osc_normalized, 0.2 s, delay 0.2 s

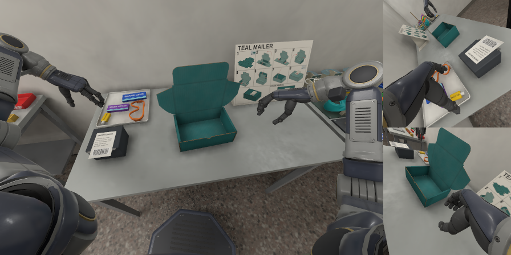R 496 -235 152, -15 23 -96, 61 79 9, 46, tips 15 16 124, 21 77 125, 4 77 125, -12 77 122, -28 80 109. L 489 495 144, 0 0 -100, -16 99 -1, 96, tips 15 12 123, 23 -106 124, 6 -106 125, -10 -40 66, -21 -39 60. Base. Head 7 51. Camera 111 12 521, 63 7 -78, 11 -99 0

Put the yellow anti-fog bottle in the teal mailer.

[-0.005, -0.002, 0.002, 0.000, 0.000, 0.000, 0.04, 0.000, 0.000, 0.000, 0.000, 0.000, 0.000, 0.000, 0.000, 0.000, 0.000, 0.000, 0.000, 0.000, 0.000, 0.000, -0.002, -0.001, 0.005, 0.000, 0.000, 0.000, -1.00, 0.000, 0.000, 0.000, 0.000, 0.000, 0.000, 0.000, 0.000, 0.000, 0.000, 0.000, 0.000, 0.000, 0.000, 0.000, 0.030, 0.026, -0.009, 0.000, 0.000]
